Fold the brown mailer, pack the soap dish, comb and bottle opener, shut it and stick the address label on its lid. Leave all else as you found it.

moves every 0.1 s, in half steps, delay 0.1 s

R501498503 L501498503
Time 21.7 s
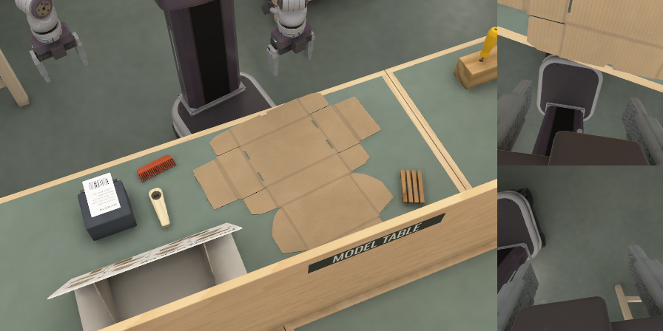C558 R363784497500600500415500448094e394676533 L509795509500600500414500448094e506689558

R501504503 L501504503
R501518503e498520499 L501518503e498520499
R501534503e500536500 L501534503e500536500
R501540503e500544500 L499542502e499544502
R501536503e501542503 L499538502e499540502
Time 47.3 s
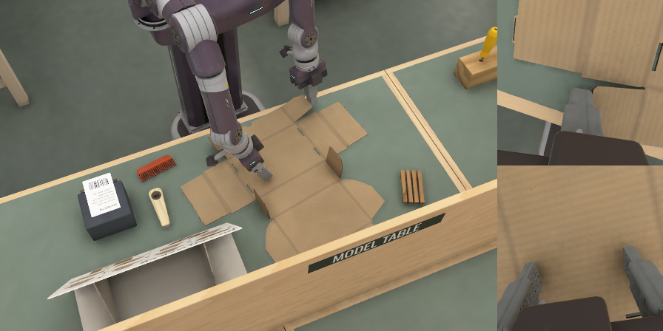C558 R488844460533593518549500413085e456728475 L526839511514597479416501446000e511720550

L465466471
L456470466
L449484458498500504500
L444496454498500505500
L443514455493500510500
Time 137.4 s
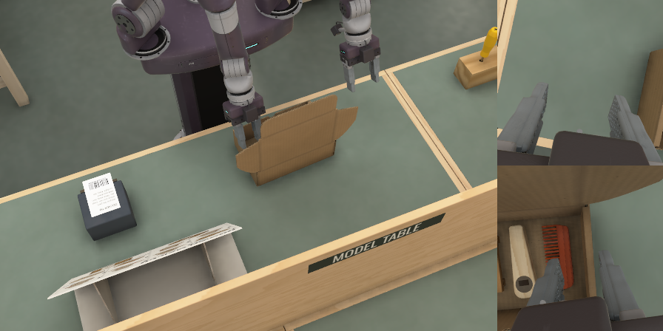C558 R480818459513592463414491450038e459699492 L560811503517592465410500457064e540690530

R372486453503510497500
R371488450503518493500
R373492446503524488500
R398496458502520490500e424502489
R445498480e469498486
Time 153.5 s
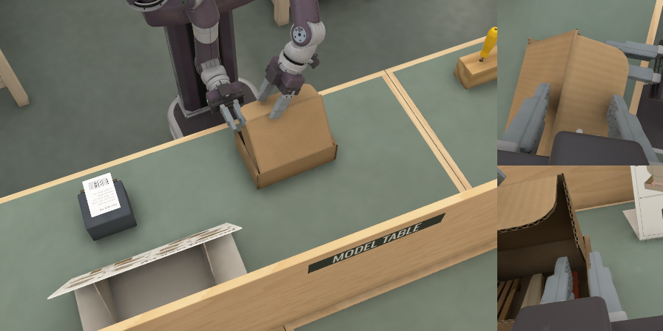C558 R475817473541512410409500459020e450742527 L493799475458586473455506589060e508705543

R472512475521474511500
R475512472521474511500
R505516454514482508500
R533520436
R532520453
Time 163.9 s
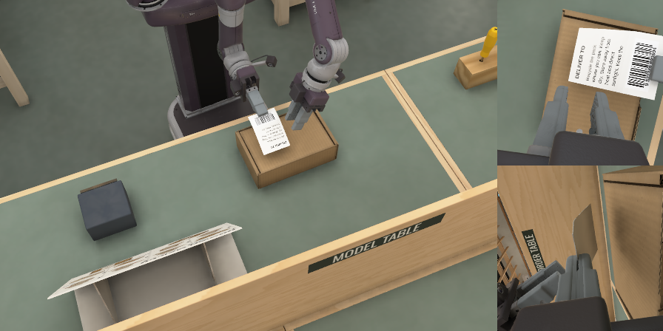C558 R494811478539512409495599511000e467736535 L510804466464591478458505591026e516715536

R499498502
hold
hold
hold
R498498499
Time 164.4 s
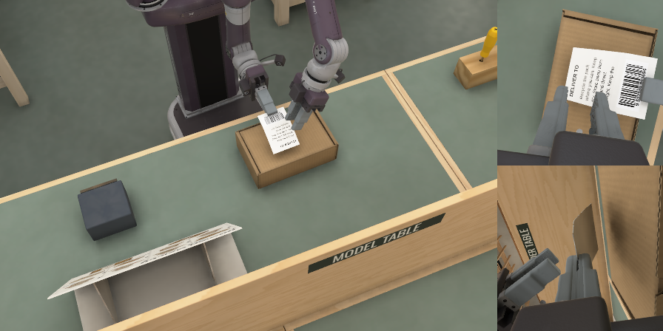C558 R498812479539513409495599512000e469736536 L510804466464591478458505591026e516715536

R496498498 L497496501
hold
hold
R497498501
hold
R498506504 L493504501504500502500
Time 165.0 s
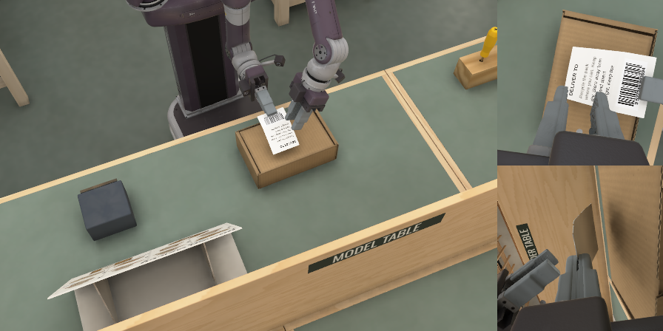C558 R498812479540513409495599512000e468736536 L510804466464591478458505591026e515715536

R502516505 L480516500507504503500
R502528505 L474530500507504503500
R501538503 L479538497504502502500
R498540504 L486544498
R498534504 L490546498502502501500
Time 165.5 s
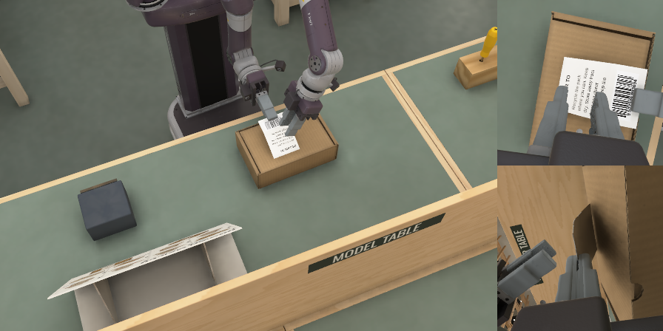C558 R498819479539513409495599512000e470742536 L505811466462591483460500592026e514720533

R499524502 L492546499
L492546499504502502500
R499500502 L492542499
L495536498
L498528499500500500500
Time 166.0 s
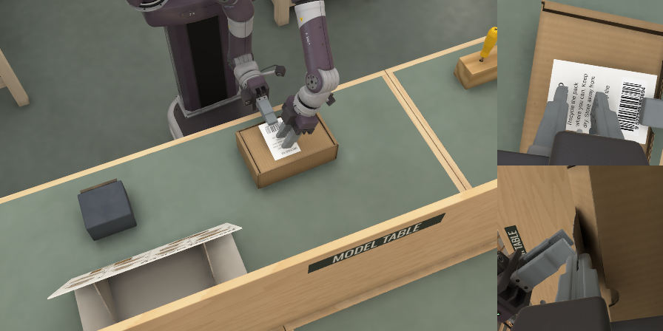C558 R498823479539513409495599512000e470747536 L503823465461591486462497592026e514730529

L499522502
L499516502
hold
L499514502
hold
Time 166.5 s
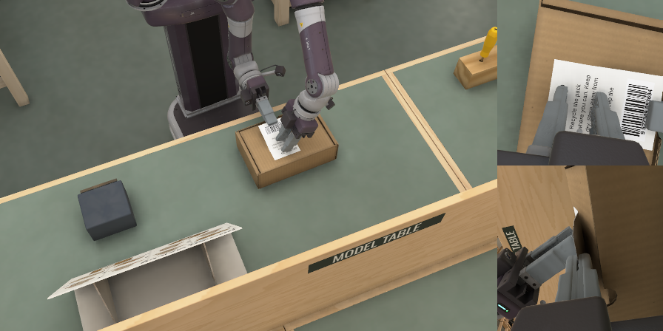C558 R498824480539515409494599513000e470747536 L503826465460591487462496592027e515734528

hold
R499494502498502499512 L499514502495498498500
R498494505 L499514502491496496500
R488496523 L497512501489496495500
R472498540 L497510503492496494500
R435492535 L497510503
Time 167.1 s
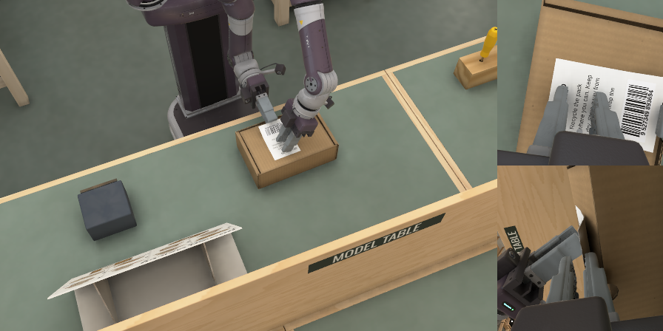C558 R497823482539514409494599513012e471747537 L504826464462591482460502592026e514732529

R400484513 L497508503498498499500
R384480482 L495494507
R382480461 L493478512
R386478452 L487466525
R386476452 L480470541
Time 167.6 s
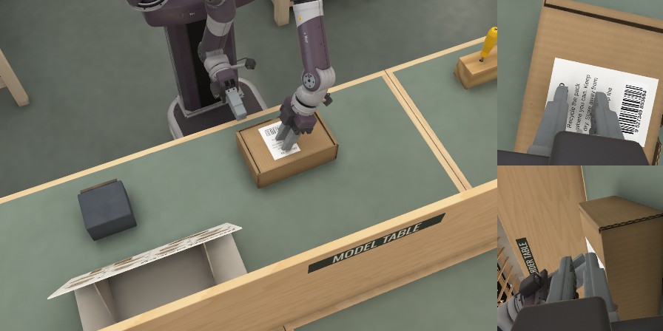C558 R474820482539514409494599513012e461744530 L503825465463591479458504591026e514728530

R386476452 L477492547
R393478455 L482512542
R433486473498500499500 L490520524
R475494491 L496520509
L501520503
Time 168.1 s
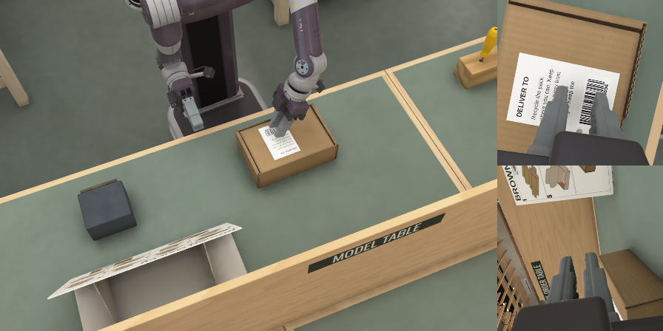C558 R447814471539514409495599513012e431741508 L499824475463591479458504591026e512721534

L503518503
L501510503
hold
R500500500
R500500500
